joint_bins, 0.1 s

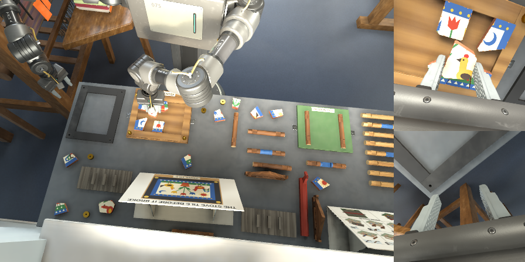R joints 116 71 -130 120 -73 0 -115, 385 -474 122, 0 0 -100, 94 -34 0, 64. L joints 95 -14 -108 105 -73 -6 38, 378 -62 87, 11 0 -99, 17 -99 2, 46. Torso joints 685. Base. Camera 840 232 1179, -34 -7 -94, -21 98 1

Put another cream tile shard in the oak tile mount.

128 128 128 128 128 128 128 149 125 127 126 125 129 125 129 87 128 128 128 128
